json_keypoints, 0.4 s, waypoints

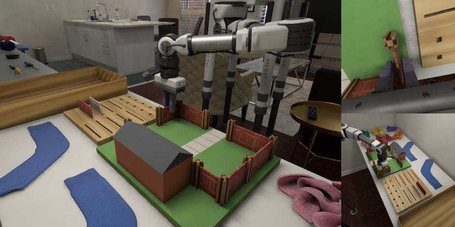R 601 -10 77, 0 -1 -100, -9 -100 1, 20. Base. Camera 1141 483 406, -67 -60 -43, -67 74 0
{"arm": {"points": [601.7, -9.1, 196.8, 603.2, 9.8, 76.6, 599.7, -29.8, 76.9]}, "base": [0.0, 0.0, 0.000]}

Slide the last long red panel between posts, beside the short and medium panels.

{"arm": {"points": [606.9, -18.9, 234.3, 608.6, -0.1, 114.1, 604.8, -39.7, 114.5]}}
